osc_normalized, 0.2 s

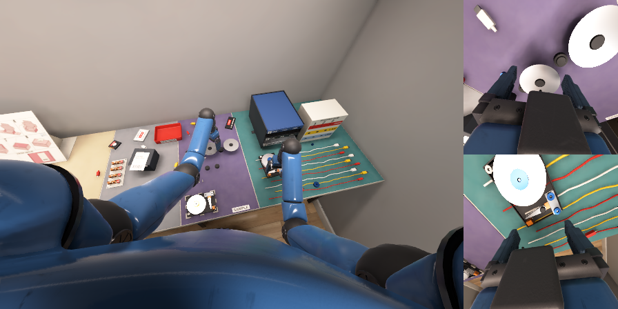R 491 -181 74, 0 1 -100, 8 -100 -1, 94. L 627 203 64, 0 0 -100, -54 -84 0, 94. Base. Camera 98 9 821, 52 7 -85, 14 -99 0

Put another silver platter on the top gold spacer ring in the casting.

[0.000, 0.000, 0.000, 0.000, 0.000, 0.000, -1.00, -0.004, -0.014, -0.039, 0.016, -0.012, 0.000, -1.00, 0.000, 0.000, 0.000]
